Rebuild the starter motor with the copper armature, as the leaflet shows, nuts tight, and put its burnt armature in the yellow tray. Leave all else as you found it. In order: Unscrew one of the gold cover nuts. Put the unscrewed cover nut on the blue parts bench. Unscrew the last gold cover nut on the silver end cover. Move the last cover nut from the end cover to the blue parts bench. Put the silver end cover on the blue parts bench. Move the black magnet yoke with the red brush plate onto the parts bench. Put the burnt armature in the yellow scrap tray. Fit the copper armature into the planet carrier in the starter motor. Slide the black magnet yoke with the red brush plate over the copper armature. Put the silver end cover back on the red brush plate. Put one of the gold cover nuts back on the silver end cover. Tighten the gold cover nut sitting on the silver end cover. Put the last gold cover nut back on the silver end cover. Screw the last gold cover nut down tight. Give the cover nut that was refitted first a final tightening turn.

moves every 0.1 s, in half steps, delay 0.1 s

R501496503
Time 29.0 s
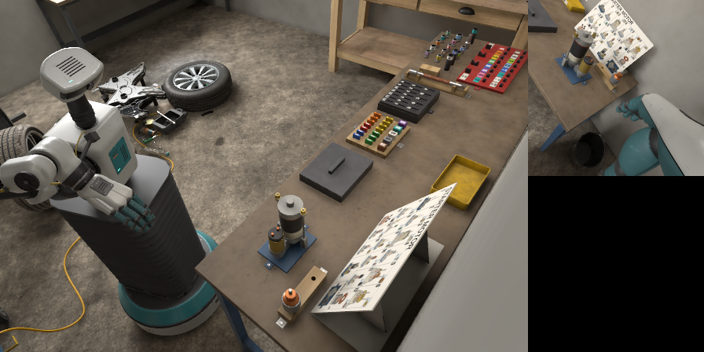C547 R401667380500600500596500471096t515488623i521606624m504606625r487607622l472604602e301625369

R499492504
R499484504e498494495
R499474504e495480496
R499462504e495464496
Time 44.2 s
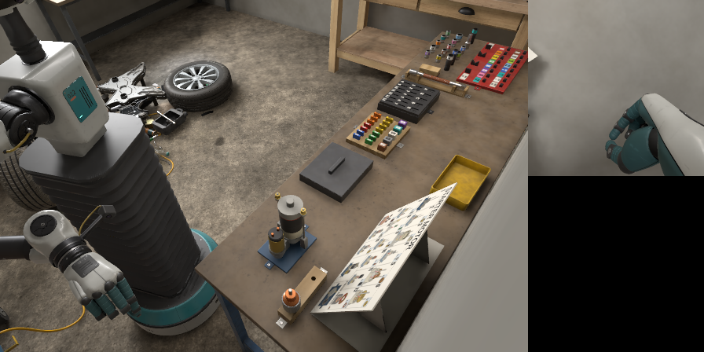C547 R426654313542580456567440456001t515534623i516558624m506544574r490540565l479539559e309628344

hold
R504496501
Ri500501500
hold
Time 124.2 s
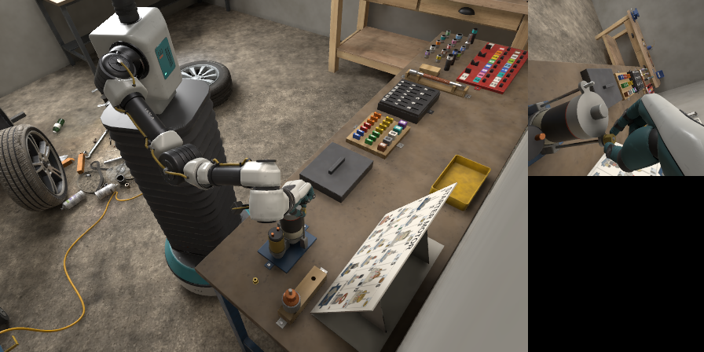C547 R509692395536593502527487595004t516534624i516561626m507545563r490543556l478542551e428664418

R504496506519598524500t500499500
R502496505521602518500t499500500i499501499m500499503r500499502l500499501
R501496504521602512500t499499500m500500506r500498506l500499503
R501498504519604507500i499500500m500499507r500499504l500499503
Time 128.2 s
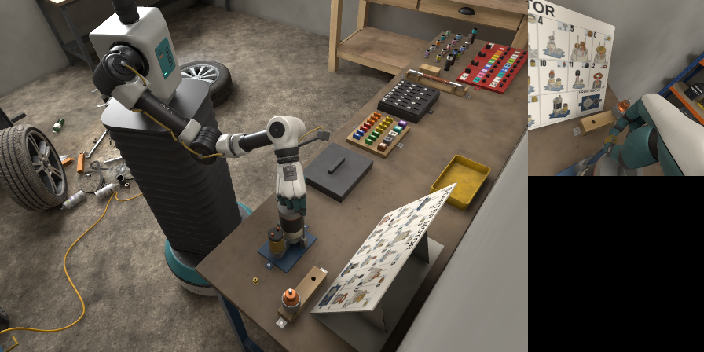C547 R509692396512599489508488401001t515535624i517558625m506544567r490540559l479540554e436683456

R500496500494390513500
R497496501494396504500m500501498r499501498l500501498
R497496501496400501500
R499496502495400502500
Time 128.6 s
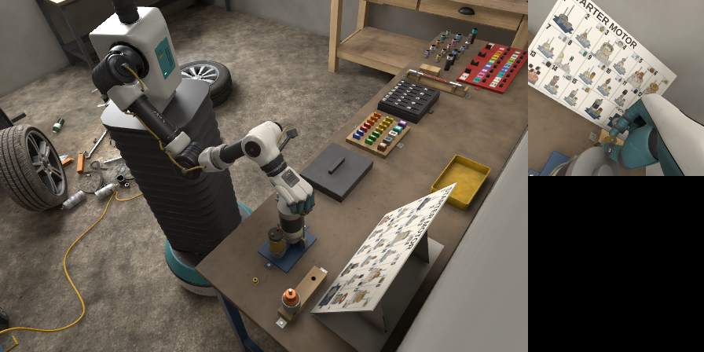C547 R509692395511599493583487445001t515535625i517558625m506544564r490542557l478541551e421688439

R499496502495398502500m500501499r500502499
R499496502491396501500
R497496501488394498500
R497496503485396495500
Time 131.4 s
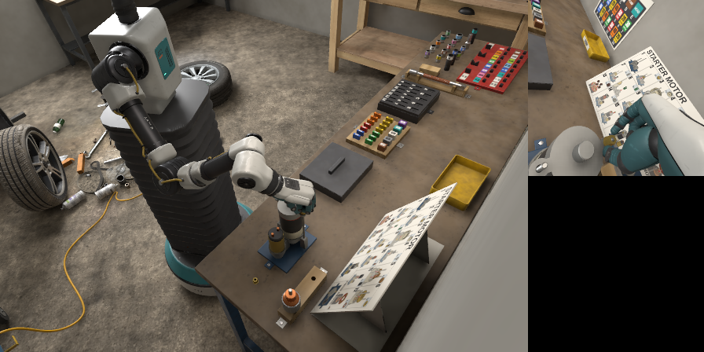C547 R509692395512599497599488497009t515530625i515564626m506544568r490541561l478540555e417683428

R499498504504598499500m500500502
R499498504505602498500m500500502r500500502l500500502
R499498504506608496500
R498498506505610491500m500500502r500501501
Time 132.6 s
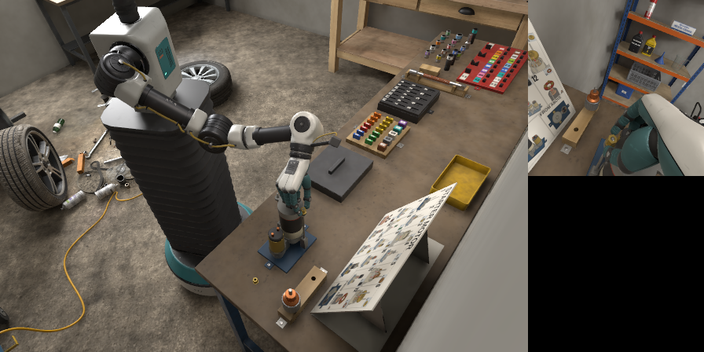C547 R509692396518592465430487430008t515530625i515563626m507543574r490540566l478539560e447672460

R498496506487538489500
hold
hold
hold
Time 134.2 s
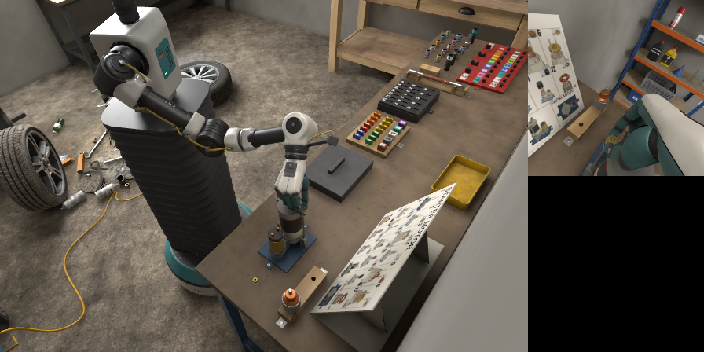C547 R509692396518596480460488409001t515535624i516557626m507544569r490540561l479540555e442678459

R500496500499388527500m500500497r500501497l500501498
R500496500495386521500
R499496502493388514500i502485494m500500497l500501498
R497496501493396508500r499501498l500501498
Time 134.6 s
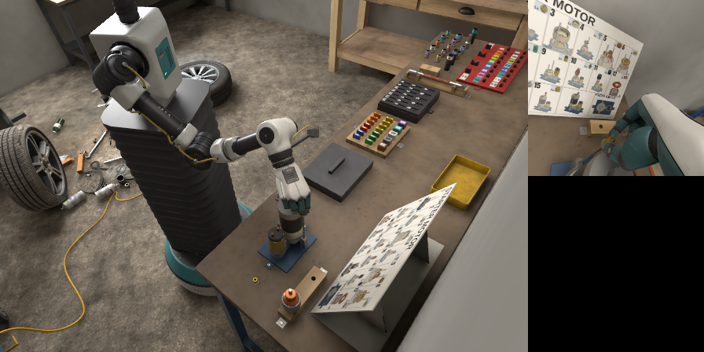C547 R509692395510599491540488409001t515535624i516557626m507544566r490541558l479541553e432686453

R497496501494400504500
R497496501497400503500m500501498r500501499
R497496501497400501500
R497496501494398500500m500501499r500502499
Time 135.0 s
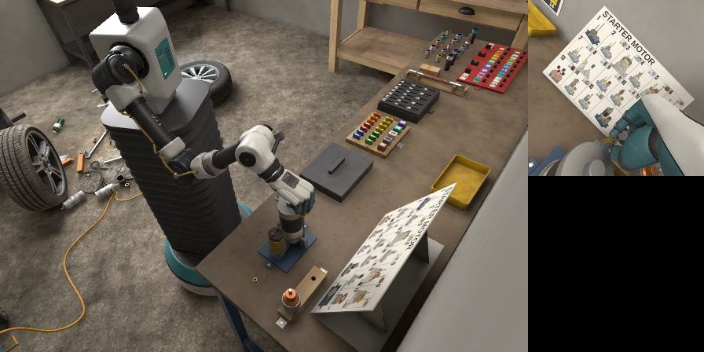C547 R510692395511599494592488462001t515534624i516557626m507544563r490542556l478542551e420687437

R497496501490396499500
R497496501484396497500
R495496502482396492500
R493496502482398485500
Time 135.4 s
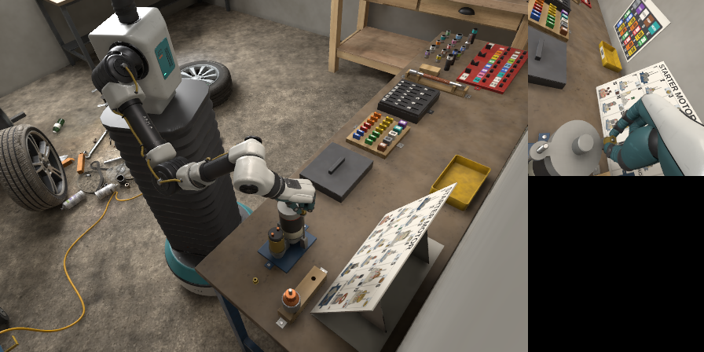C547 R510692396515599496593488536002t516534624i516557626m507545562r490543555l478542551e418678423

R494496500482400479500
R494496500484416480500
R496496501491454489500
hold
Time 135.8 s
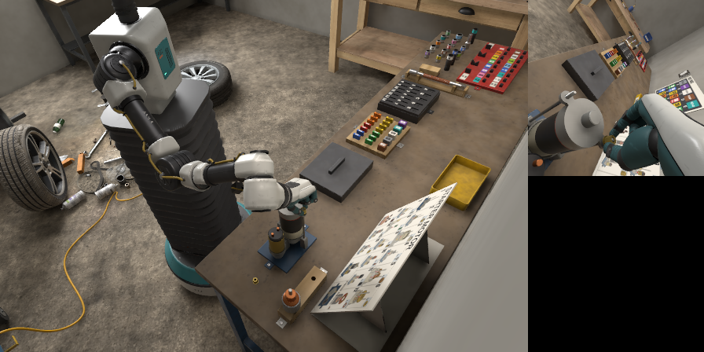C547 R509692396530595498546487588002t516534624i516557626m507545562r490543555l478542551e425668419

R497496501500498500500
hold
hold
R499496502501516504500t499509497i501491497
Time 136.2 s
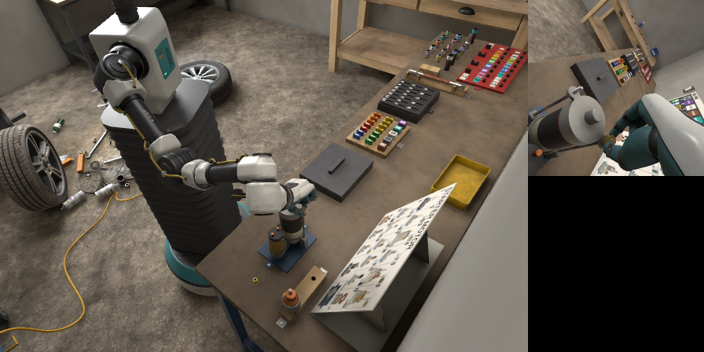C547 R509692396532595499539487591002t516534624i516557626m507545563r490543555l478542551e426666419

R499494502504534508500t500501500i500498500
R499496502509564511500t500498500i500502500
R501496503512588515500t501496500i500503500
R501498504513602511500t500495500i499505499m500500502r500499501l500499501
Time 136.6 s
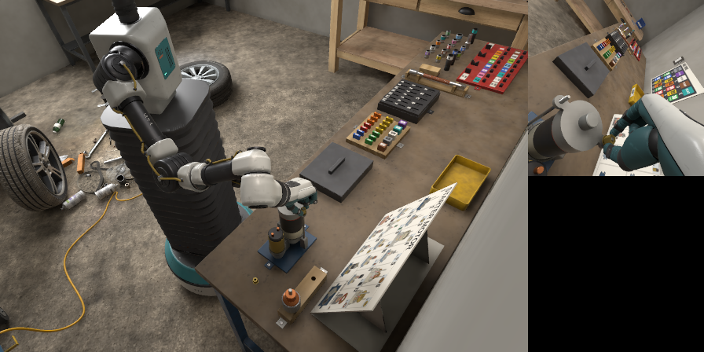C547 R509692395524597494568487572004t516533625i516560626m507545563r490543555l478542551e422671419

R502496505511604506500t499497500i499505499r500499502
R502496507508600503500i499503499m500499507r500498506l501498505
R502496507504598499500i500501500m500497506r500499504l501499504
R500498506502592501500m499499506r500497504l501498504
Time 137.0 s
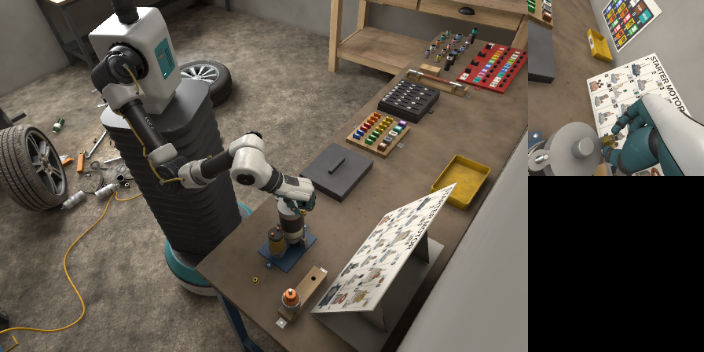C547 R510691395513598487599488506010t515529625i515565625m507544567r490541560l478540554e417683427

R501498504497588501500i500499500m499500505r500499505l501499503
R502498505495588502500
R502498505496592505500r500501503
R502498505498596506500l500500501
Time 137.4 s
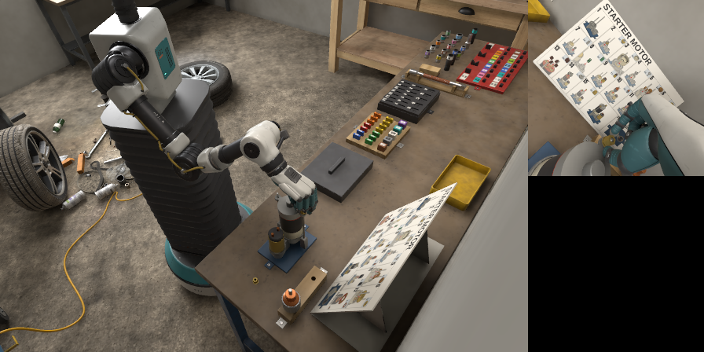C547 R510691395503598481582487445010t515529625i515565625m506543573r490540565l479538558e426688445

R503498503499602504500m500500501
R501498503500604500500l500500501
R499496502500606494500l500501501
R499496502500608487500
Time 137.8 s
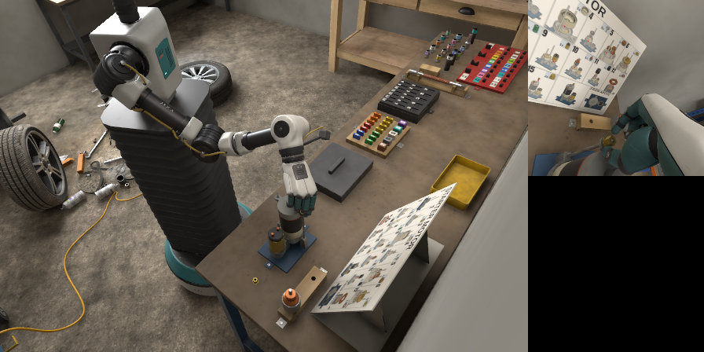C547 R510692395489598485523488403009t515529625i515565625m506543574r490540566l479538559e440680456

R497496503497602484500
R496496505494598481500
R494496504494568485500
R497494503498530493500
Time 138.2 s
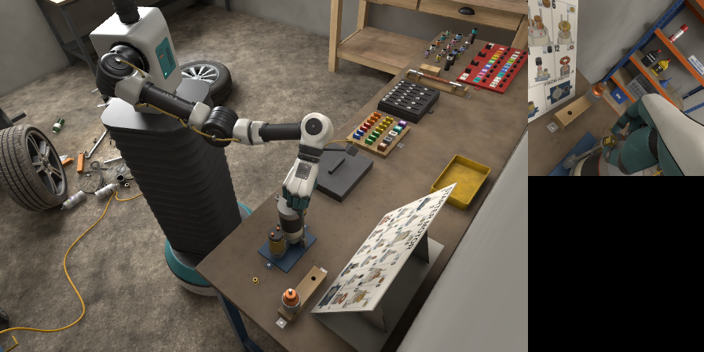C547 R510692396493599490452487413009t515529625i515564625m506543574r490540566l479539560e452663456

hold
R497496503500500500500
R497496503t500503500i500498500
Rt500505500i501496500
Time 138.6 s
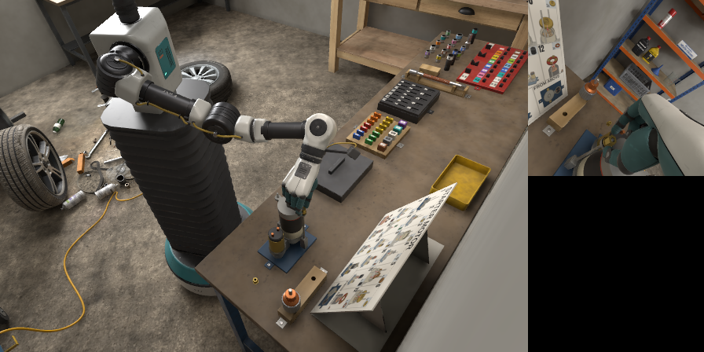C547 R509692396493599490446488416009t515529625i515564625m506543574r490540566l479539560e454659455

Rt500505500i501495500
R499496502500496500500t499505500i500495500
Rt500500499i500495500
R497496503500492500500i500497500
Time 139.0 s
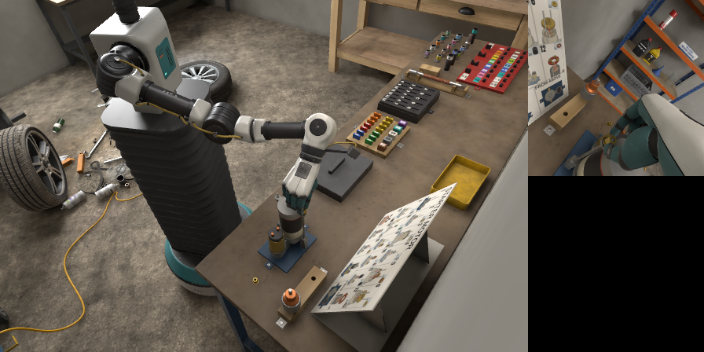C547 R510691396493599490448488415003t515534625i516560626m506543574r490540566l479539560e454659455

R497496503500486500500t501506498i501496498
R497498503500468500500t501513497i501491497m500500497r500500497l500500498
R497498503500446500500t501517495i502487495
R497496503498432499500m500500497r500500497l501500497
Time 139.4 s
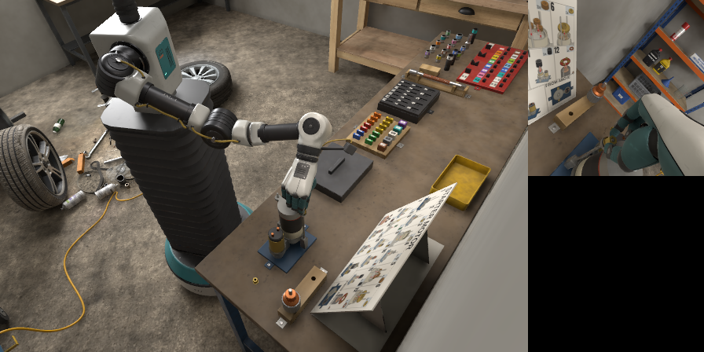C547 R510692396495599489464488408001t515535624i516558625m506543573r490541564l479539558e451665456

R495496502498420499500m500500497r500500497
R496496501500404500500t500514496m500500497l501501498
R496496501500396500500m500500497r500500497l500500498
R496496501501394498500m500500497l500500498
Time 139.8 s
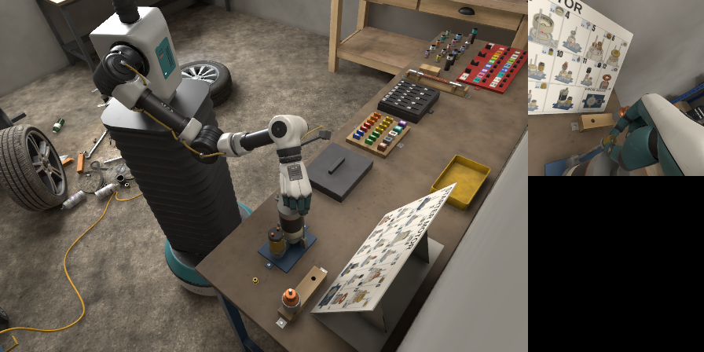C547 R509691396503599489525488404001t515535624i516558625m506544569r490540561l479540556e439681456

R496496499501396498500m500500497r500500497l500500498
R496496499498400499500
R498496499498404499500m500500497r499501498l500501498
R498498499500406500500
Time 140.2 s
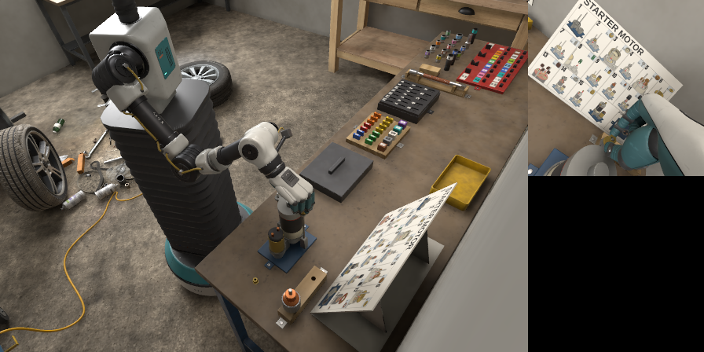C547 R509691395510599493588488454001t515535624i516558625m506544565r490541558l479540553e422688439

R498498499502406501500
R498496499503410499500m500501498r500501499l500501499
R498496499503416499500
R500496500502432501500
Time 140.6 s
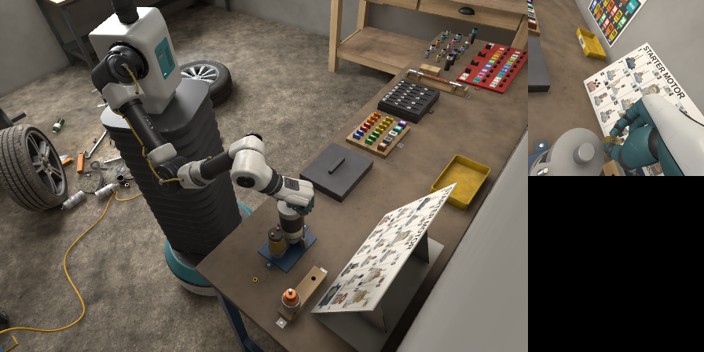C547 R509691395512599500599488510001t515536624i516558625m506544563r490542557l478541552e417682426

R500492500502450501500r500502499
R499490502502470501500
R497490501
R497492501
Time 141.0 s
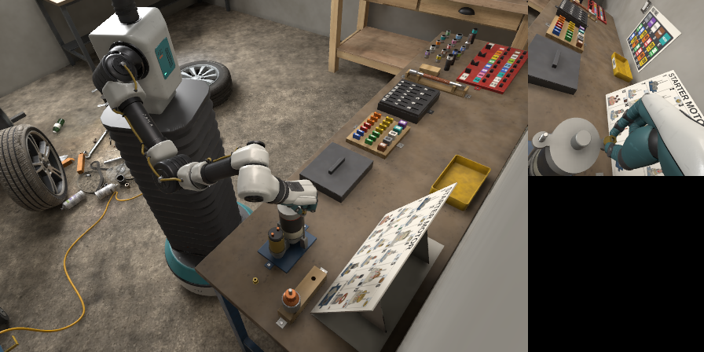C547 R509691395511599505591488540001t514535624i516558625m506545563r490543556l478542551e420674421

hold
hold
R499494504
R499484504
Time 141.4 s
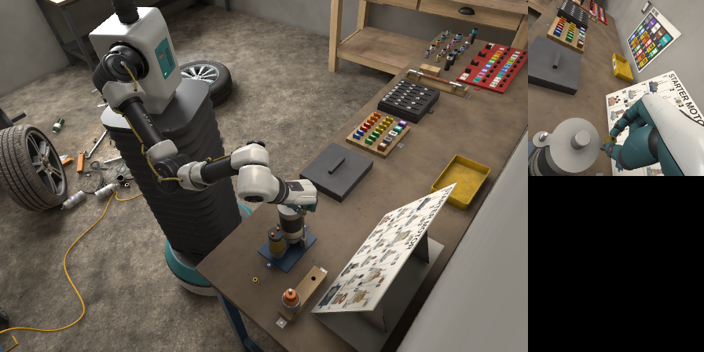C547 R509690395511599505591488540001t514536624i516558625m506545563r490543556l478542551e420673420

R495470502500502500500
R481456500500512500500
R460450499500524500500
R431466497500542500500
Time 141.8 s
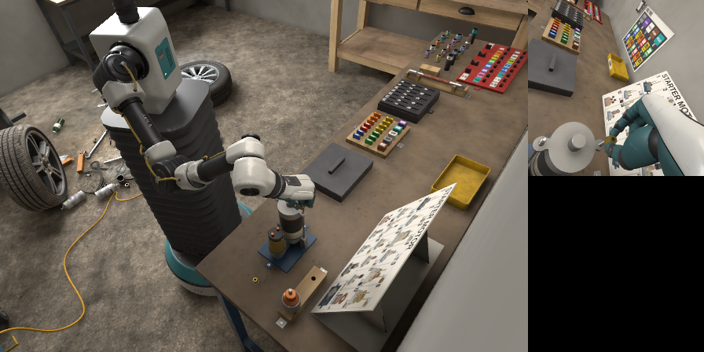C547 R507684395511599504593488534001t514536624i516558625m506545563r490543556l478542551e419673419

R412486497500556500500
R405504499500560500500
R411514501500562500500
R423530501502562501500t503513496
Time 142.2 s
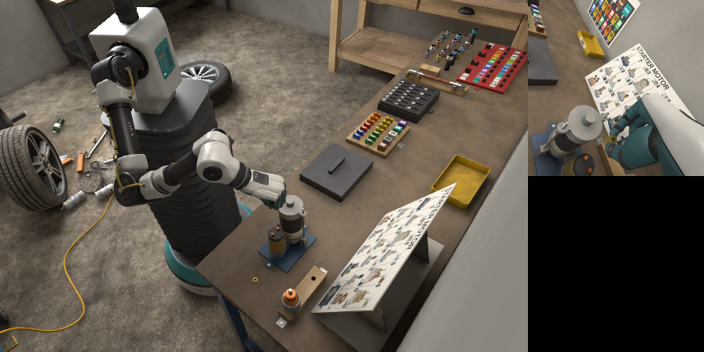C547 R489682393512599499599488495001t514536624i516558625m506545563r490543556l478542551e394676411

R435548503502560501500
R442564501500562500500
R449572501500562500500
R453578501500562500500
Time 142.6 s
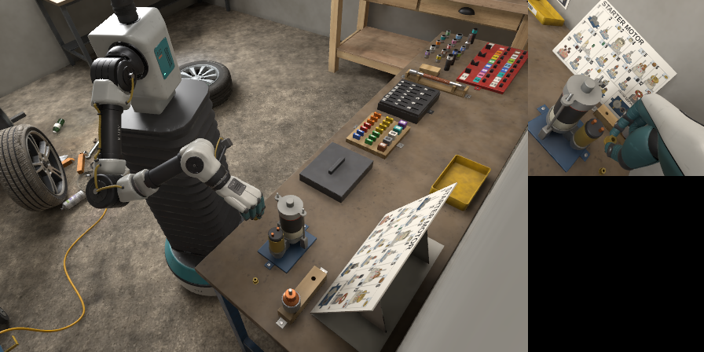C547 R474696393511599493585487448001t515535624i516558625m506545563r490543556l478542551e373681414

R456584499502564501500
R458586500501564503500
R460586501499562502500
R460588501499562502500
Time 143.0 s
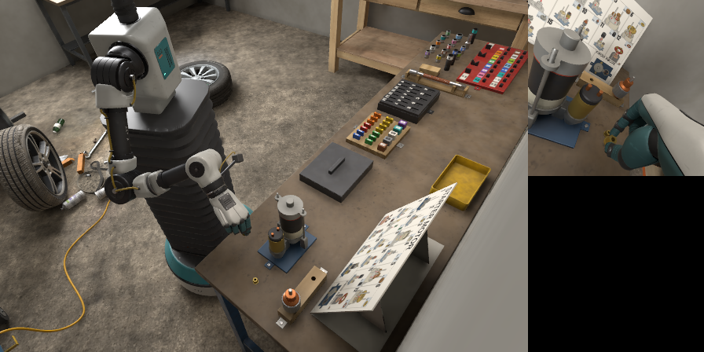C547 R465711392508599490557488419001t515535624i516558625m506545563r490543556l478542551e374694430

R462586500499560502500
R470578500499552502500
R478562501499538502500
R489536502500520500500
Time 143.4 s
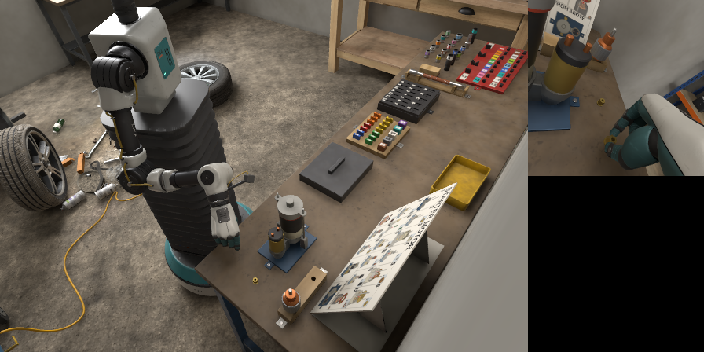C547 R457729392503599488521488403001t515535624i516558625m506545563r490543556l478542551e377703447

R497512503
hold
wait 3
R502498501
R504498499
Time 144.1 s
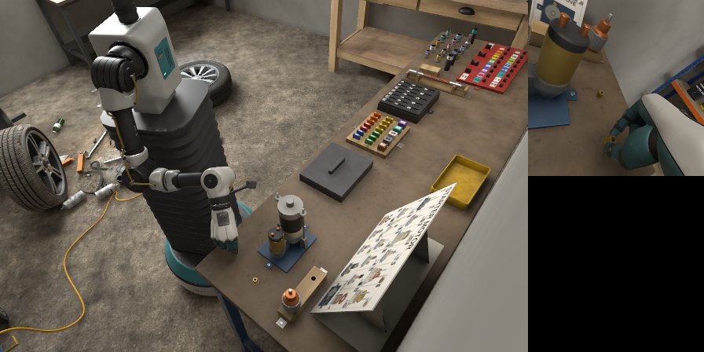C547 R456732392502599488516488402001t515535624i516558625m506545563r490543556l478542551e377704450

hold
hold
hold
R499514504501500503500
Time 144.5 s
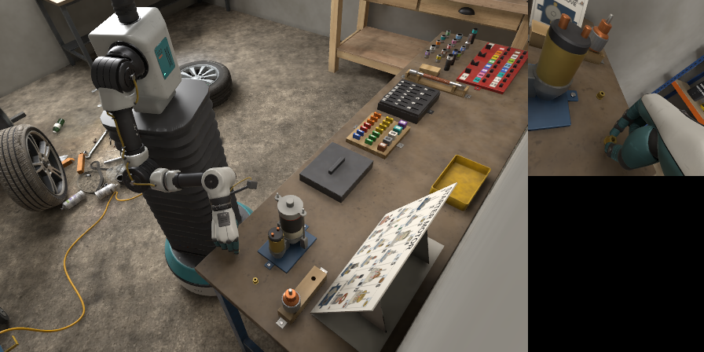C547 R457732391502599488516488402001t515535624i516558625m506545563r490543556l478542551e378704450

R499530504
R499532504
R499522504
hold
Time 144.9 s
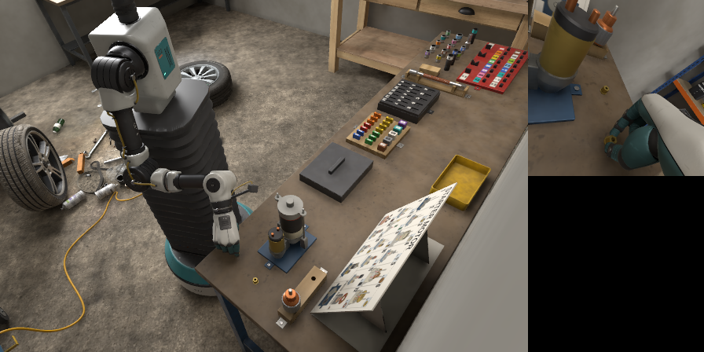C547 R457737392501599488516488402001t515535624i516558625m506545563r490543556l478542551e378704451

R501500503
hold
hold
Rt501507498i501493498
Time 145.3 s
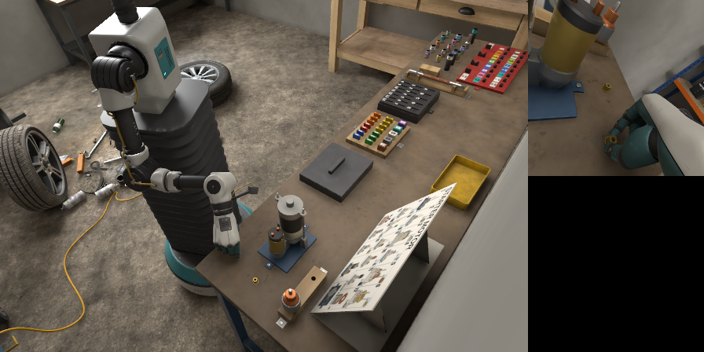C547 R456738392501599488516488402001t515535624i516558625m506545563r490543556l478542551e378704452

Rt500501500i500499500
Rt500498500i500502500
Rt500496500i499504500
Rt500492500i499507500m500500502r500499502l500499501
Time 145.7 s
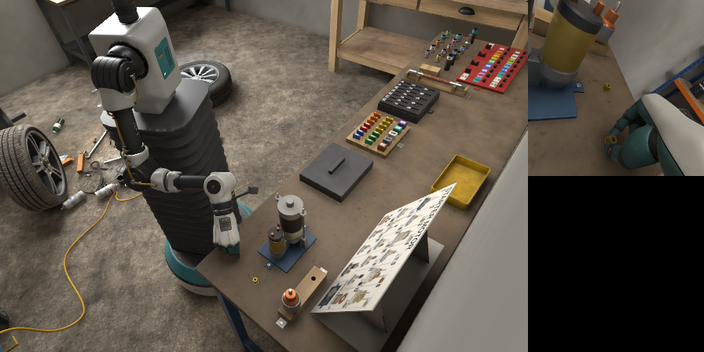C547 R456738392501599488516488402003t514534625i516560626m506545563r490543556l478542551e378704452

Rt501492500i500507500m500497504r500496504l500498504
Rt501492500i500503500m500499507r500499505l500499503
Rt501494500m500500504r500499503l501499506
Rm500500503r500501504
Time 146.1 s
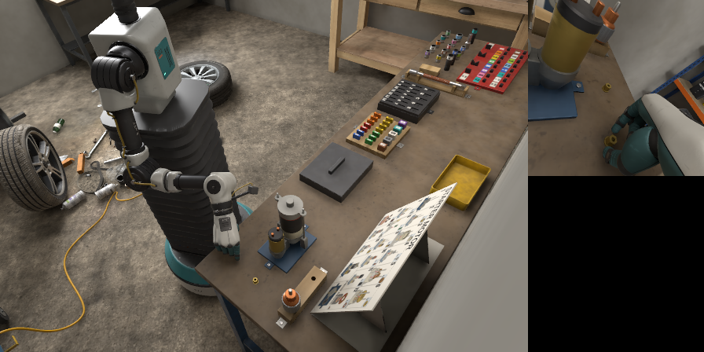C547 R456738392501599488516488402012t515528624i515567626m506543567r490541559l478540554e378704452

Rm500500502l501499504
Rm500500502r500500503
Rm500500502
R500492500m500500502r500500502
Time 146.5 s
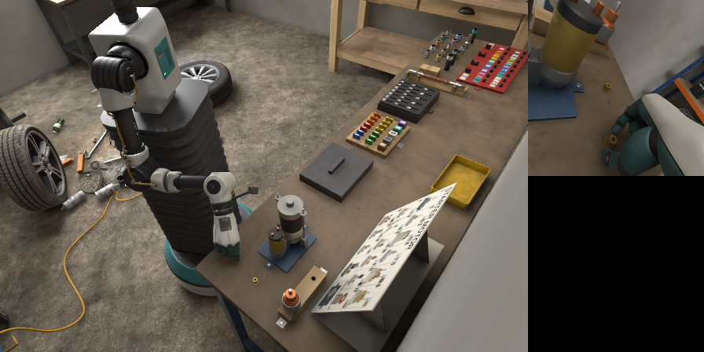C547 R456738392501599489516488402014t515526624i515567626m506543570r490541564l479539559e378704452

R499482502t500499501m500500502r500499502
R503464503t500501501m500500502
R508444503t500503500m500500502
R516426503503502499500m500501502
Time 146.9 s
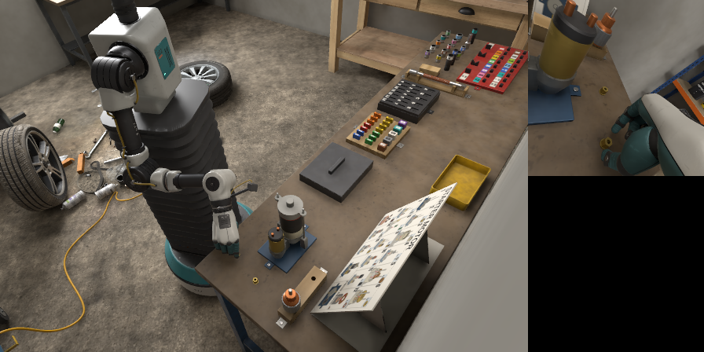C547 R457734392501599489516488402015t515525625i515567626m507543573r490540566l479539559e378704451

R529414508
R540408512504504501500
R547406512504504501500
R550404513506504502500
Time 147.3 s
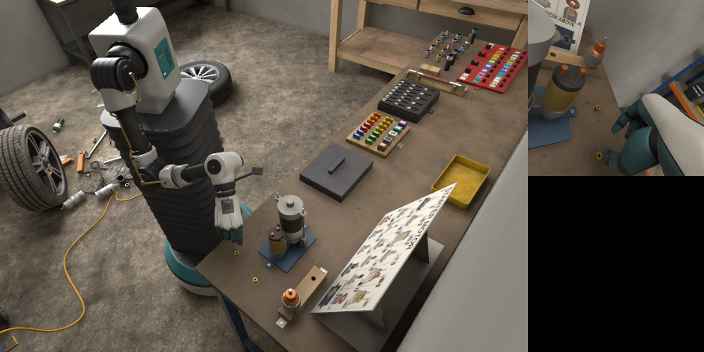C547 R463716393502600491513491401013t516527624i515566626m507544574r490540566l479539559e388703449

R549406513
R546406514504502501500
R546406514504504499500
R554412515506504500500
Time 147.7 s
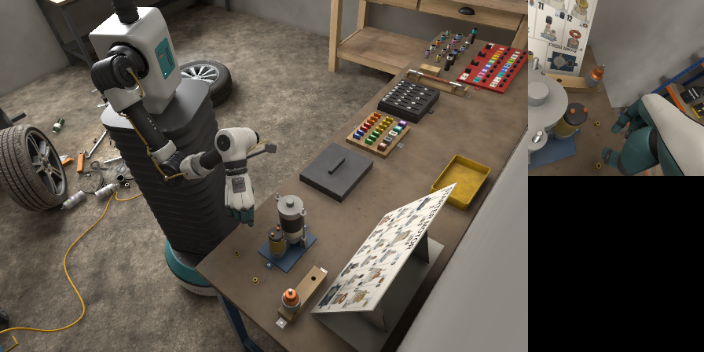C547 R473696396501600494512494401013t516527624i515566626m507544574r490540566l479539559e408698449

R566426518506504502500
R577446522504504501500
R591466525504504499500
R585492523504502499500
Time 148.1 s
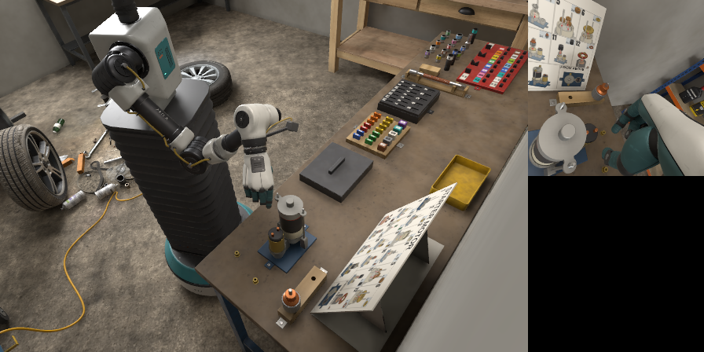C547 R488683400500600498508498400013t516527624i515566626m507544574r490540566l479539559e430687452

R567512519503502499500
R540518512
R514508507
hold
